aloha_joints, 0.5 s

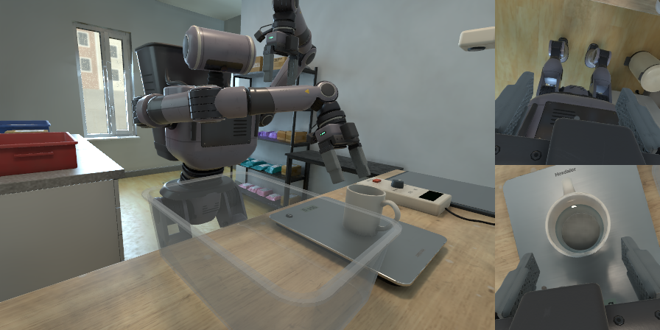R joints 96 -5 -86 54 65 -82 65, 615 18 143, 52 -5 -85, -9 -100 0, 94. L joints 147 13 -102 79 144 -103 66, 338 50 373, 0 0 -100, 0 -100 0, 94. Torso joints 357. Camera 889 -540 292, -74 63 -23, 64 76 4
[2.562, 0.225, -1.785, 1.378, 2.511, -1.795, 1.155, 1.00, 1.676, -0.083, -1.508, 0.942, 1.131, -1.438, 1.127, 1.00, 0.357]

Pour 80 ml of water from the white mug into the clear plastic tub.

[2.562, 0.225, -1.785, 1.377, 2.511, -1.795, 1.155, 1.00, 1.559, -0.049, -1.639, 1.010, 0.858, -1.235, 1.305, 1.00, 0.357]
